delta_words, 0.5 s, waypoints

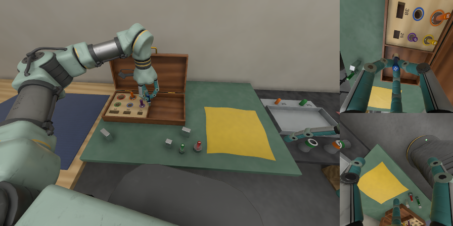R 400 330 137, -1 100 0, -96 -1 -26, 142, tips 0 -82 147, 71 41 147, -71 41 147. L -99 397 458, 0 100 -1, -58 1 81, 8, tips 0 12 145, 12 -7 146, -9 -5 146. Base. Head 15 48. Camera 1387, 0 75 67, 100 0 0

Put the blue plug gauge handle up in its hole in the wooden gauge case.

R right 0 L left 107 down 14 away 52 tipaway 0 open 7t500480488i472516479m526513480 B500500500 E499500
